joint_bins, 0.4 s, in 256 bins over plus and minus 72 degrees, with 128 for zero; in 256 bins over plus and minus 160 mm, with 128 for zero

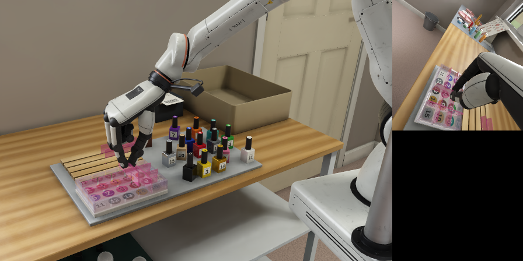R joints -47 22 107 48 41 -104, 370 529 99, -1 8 -100, -10 99 8, 0, tips 22 58 176, 24 76 178, 9 64 89, -14 61 79, -32 59 72. Torso joints 407. Camera -487 717 593, 83 -35 -43, -37 -93 4

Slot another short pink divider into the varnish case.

128 129 128 130 127 126 0 128 128 128 128 128 128 128 128 128 128 128 128 128 128 128 128
